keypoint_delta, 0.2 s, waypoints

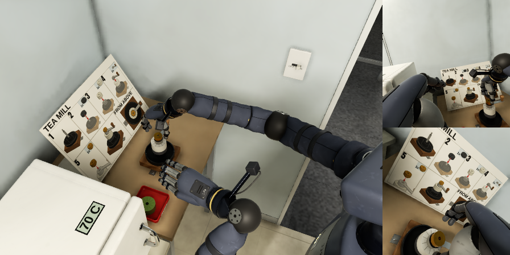R -121 945 771, 0 100 -1, -85 0 52, 58, tips 15 10 125, 24 83 125, 7 83 125, -10 40 66, -21 39 59. L -10 778 489, -21 74 64, 86 45 -24, 96, tips 15 12 123, 21 -106 124, 4 -106 125, -13 -107 122, -28 -104 102. Camera 1109, 0 77 64, 100 0 0

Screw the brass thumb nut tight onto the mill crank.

R505500499491501506506500497t500506500i500492500m500492500r500500500l501500500 L504499499499500500499500500t500500500
